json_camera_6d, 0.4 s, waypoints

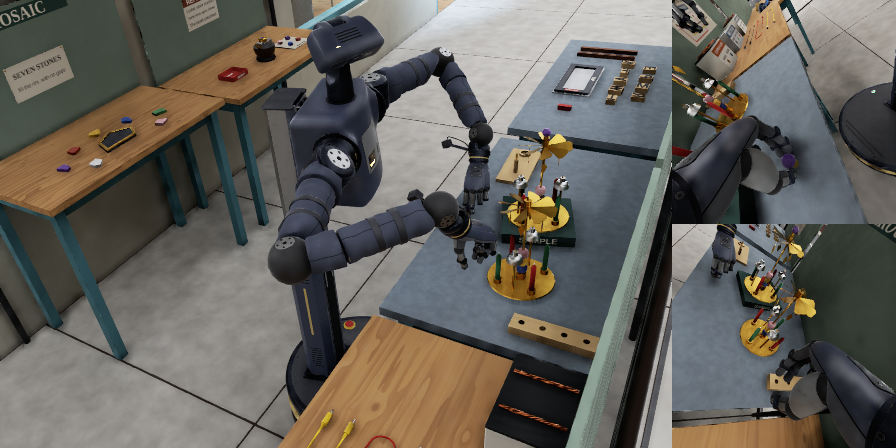R 305 81 1347, 11 81 58, 82 -40 41, 23, tips 15 27 125, 23 66 126, 6 65 125, -10 41 65, -22 39 59. L 417 -55 1854, 11 81 58, 29 -58 76, 20, tips 15 -29 125, 24 -64 126, 7 -65 126, -10 -40 66, -21 -39 60. Base. Camera 1103, -11 -81 -58
{"right": {"position": [0.305, 0.081, 1.347], "rotation": [-0.557, -0.431, 0.710, 0.823, -0.397, 0.405], "gripper": 0.023, "thumb": [0.015, 0.027, 0.125], "index": [0.023, 0.066, 0.126], "middle": [0.006, 0.065, 0.125], "ring": [-0.010, 0.041, 0.065], "little": [-0.022, 0.039, 0.059]}, "left": {"position": [0.417, -0.055, 1.854], "rotation": [-0.952, -0.083, 0.293, 0.285, -0.581, 0.763], "gripper": 0.020, "thumb": [0.015, -0.029, 0.125], "index": [0.024, -0.064, 0.126], "middle": [0.007, -0.065, 0.126], "ring": [-0.010, -0.040, 0.066], "little": [-0.021, -0.039, 0.060]}, "base": [0.000, 0.000, 0.000]}

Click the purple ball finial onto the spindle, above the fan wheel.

{"right": {"position": [0.305, 0.081, 1.347], "rotation": [-0.557, -0.431, 0.710, 0.823, -0.397, 0.405], "gripper": 0.023, "thumb": [0.015, 0.027, 0.125], "index": [0.023, 0.066, 0.126], "middle": [0.006, 0.065, 0.125], "ring": [-0.010, 0.041, 0.066], "little": [-0.021, 0.039, 0.059]}, "left": {"position": [0.417, -0.055, 1.854], "rotation": [-0.952, -0.083, 0.293, 0.285, -0.581, 0.763], "gripper": 0.001, "thumb": [0.015, -0.035, 0.124], "index": [0.024, -0.057, 0.125], "middle": [0.007, -0.060, 0.125], "ring": [-0.010, -0.040, 0.066], "little": [-0.021, -0.039, 0.060]}, "base": [0.000, 0.000, 0.000]}
